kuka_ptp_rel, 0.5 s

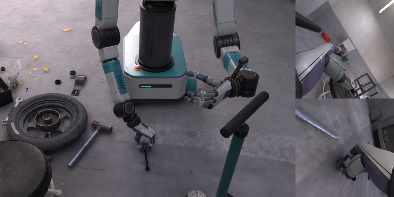R joints 24 8 -29 50 76 -25 -137, 398 -54 15, 41 -4 -91, -5 100 -7, 8, tips 15 28 122, 15 66 123, 6 36 87, -8 31 78, -18 32 70. L joints 39 11 -3 93 104 -57 16, 641 47 577, -17 -97 17, -99 16 -3, 93, tips 15 10 122, 24 -103 119, 6 -105 123, -9 -32 79, -18 -32 71. Torso joints 10. Camera 1444 -140 1216, -76 6 -65, 5 100 4

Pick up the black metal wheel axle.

R: PTP_REL {A1 -0.13, A2 0.17, A3 -0.10, A4 0.45, A5 -0.34, A6 -0.02, A7 0.53}
R: GRIP(0.0)
R: SET_thumb({thumb_x 0.2, thumb_y 6.1, thumb_z 0.0})
R: SET_index({index_x 1.3, index_y -6.1, index_z -0.7})
L: PTP_REL {A1 0.00, A2 0.01, A3 0.00, A4 0.05, A5 -0.01, A6 0.01, A7 0.03}
